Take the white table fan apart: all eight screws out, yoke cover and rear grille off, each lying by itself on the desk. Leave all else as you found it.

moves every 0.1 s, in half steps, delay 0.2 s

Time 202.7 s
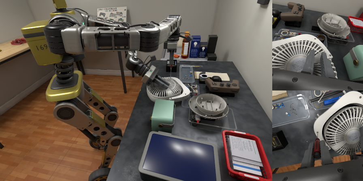C535 R541596447499600499487499401014e506540385 L531610409579551466460501408016e476556494

R500512497502376501500
R501514496500376503500
R502514497500374503500
R501512498500374503500
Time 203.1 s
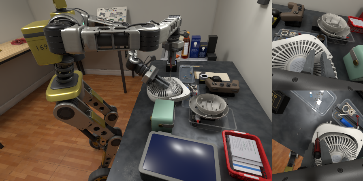C535 R541596447499600500569501428014e506539385 L531610409579551466460501408016e476556494

R501514498502376501500
R501514498502376501500
R501514498502376504500
R501514498502376504500
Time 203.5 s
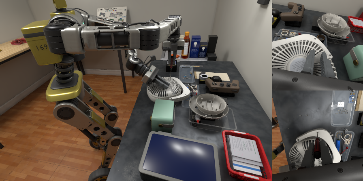C535 R542596447499600499600501509014e506539385 L531610409579551466460501408016e476556494

R501514498502376501500
R500514500502376501500
R500514500500374503500
R500512500500374503500
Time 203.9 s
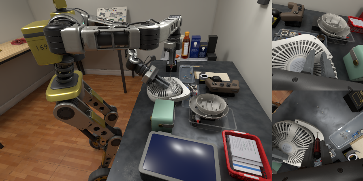C535 R542596447499600500555501583014e506538385 L531610409579551466460501408016e476556494

R500510500500376503500
R500508500500392503500
R503504500500474503500
R503502500499564502500
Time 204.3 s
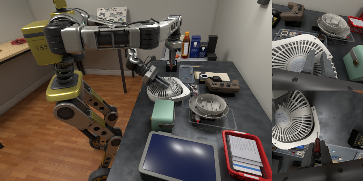C535 R542596447499600500469500595014e506538386 L531610409579551466460501408016e476556494

R503502500497610500500
R501502498497620500500
R501502498497622500500
R501502498497620500500
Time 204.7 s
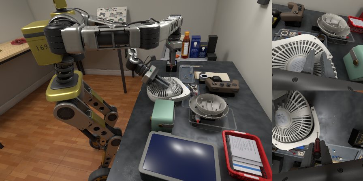C535 R542595447498600499493500600014e506538386 L531610409579551466460501408016e476556494

R501502498497620500500
R501502498498622499500
R501502498498622499500
R501502498497622500500
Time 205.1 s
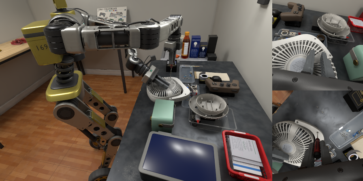C535 R542595447498600499573502568014e506538386 L531610409579551466460501408016e476556494

R500502500497622500500
R500502500496620499500
R500502500496620499500
R500502500497622500500
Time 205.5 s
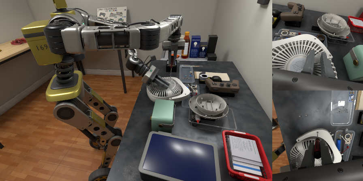C535 R542595447498600500599502485014e506539385 L531610409579551466460501408016e476556494

R500502500497622500500
R502502501497620500500
R502502501497620500500
R502502501496622499500
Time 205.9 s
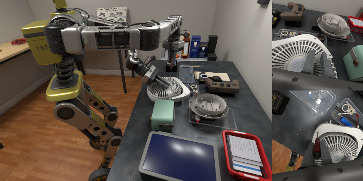C535 R542595447498600499550501413014e506539385 L531610409579551466460501408016e476556494

R502502501496622499500
R502502501497622500500
R503502500497620500500
R503502500497620500500
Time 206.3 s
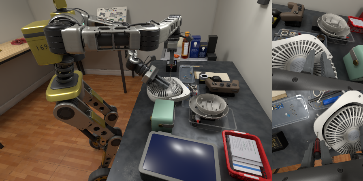C535 R542595448498600499463498407014e506540386 L531610409579551466460501408016e476556494

R503504500497622500500
R503506500497614500500
R500510500497572500500
R498512499
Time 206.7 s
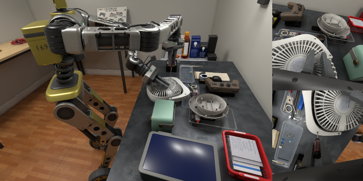C535 R542595448497600500405497470014e506540386 L531610409579551466460501408016e476556494

R498514499
hold
hold
R500514497500450503500
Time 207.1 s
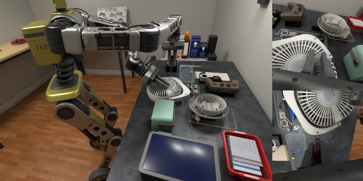C535 R542596448498600500400498502014e506541386 L531610409579551466460501408016e476556494

R498514496502400501500
R498514496502380501500
R500514497500376503500
R500512497500376503500
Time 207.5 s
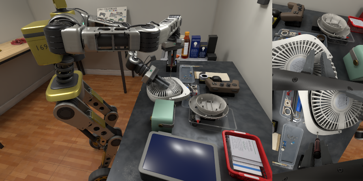C535 R541596448499600500409499458014e506540385 L531610409579551466460501408016e476556494

R498512496500376503500
R498512496500376503500
R501514496500376503500
R501514496502376504500
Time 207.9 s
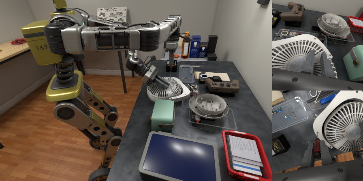C535 R541595447499600500476499403014e506540385 L531610409579551466460501408016e476556494

R501512496502374504500
R501512496502374501500
R500512497502376501500
R501512496502376501500
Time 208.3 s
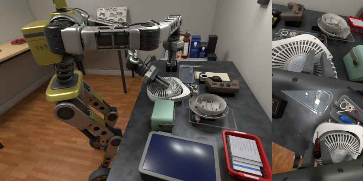C535 R541595447498600500561501421014e506539385 L531610409579551466460501408016e476556494

R502514497500376503500
R501514498500376503500
R501512498500376503500
R501510498502376501500
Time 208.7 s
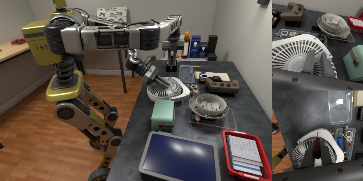C535 R542595447498600500600502498014e506538385 L531610409579551466460501408016e476556494

R503508500500392503500
R503504500499474502500
R503502500499564502500
R501502498497610500500
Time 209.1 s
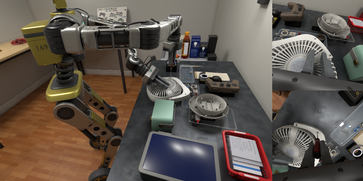C535 R542595447498600500574502568014e506538385 L531610409579551466460501408016e476556494

R501502498497620500500
R500502500497620500500
R500502500497620500500
R500502500496620499500
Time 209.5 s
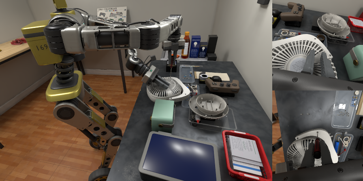C535 R542595447498600499600502496014e506538385 L531610409579551466460501408016e476556494

R500502500496622499500
R502502501497622500500
R502502501497622500500
R502502501497620500500
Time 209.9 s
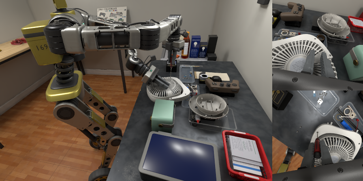C535 R542595447498600499568501427014e506539386 L531610409579551466460501408016e476556494

R502502501496620499500
R502502501496622499500
R502502501497622500500
R503502500498620499500
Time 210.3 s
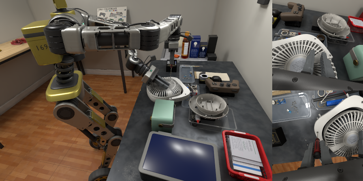C535 R542595447497600499485499401014e506539386 L531610409579551466460501408016e476556494

R503502500497620500500
R503502500497622500500
R503506500497614500500
R500510500497572500500
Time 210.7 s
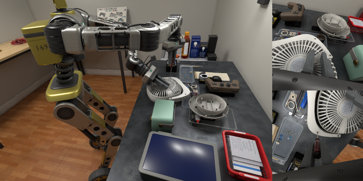C535 R542595448497600500409497460014e506540386 L531610409579551466460501408016e476556494

R498512499
R498514499
hold
R500514497
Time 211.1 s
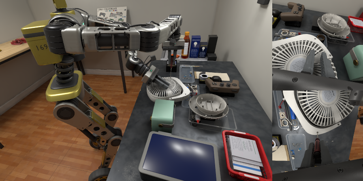C535 R542595448498600500400498502014e506540386 L531610409579551466460501408016e476556494

hold
R500514497500492503500
R500514497500450503500
R498514499500404503500
R497514498500382503500
R498514496502378501500
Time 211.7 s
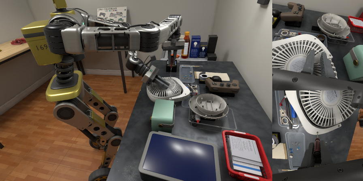C535 R542595448498600500401498487014e506540386 L531610409579551466460501408016e476556494

R498512496502376501500
R500512497500376503500
R501514496500376503500
R501514496500376503500
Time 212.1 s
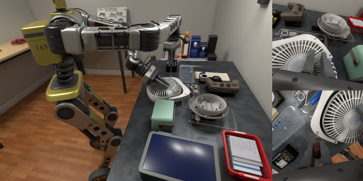C535 R541595447499600500445499416014e506540385 L531610409579551466460501408016e476556494

R501514496500376503500
R501514496500376503500
R501512496502374501500
R501512496502374501500
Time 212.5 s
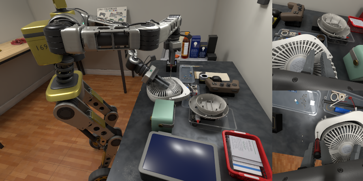C535 R541595447498600499531500405014e506539385 L531610409579551466460501408016e476556494

R502514497500376503500
R502514497500376503500
R502514497500376503500
R501514498502376501500
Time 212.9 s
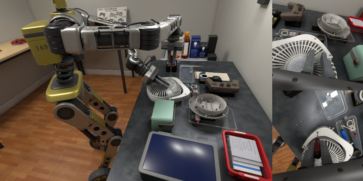C535 R541595447499600500594501465014e506538385 L531610409579551466460501408016e476556494

R501514498502376501500
R501514498500376503500
R503514500500376503500
R501512498500376503500
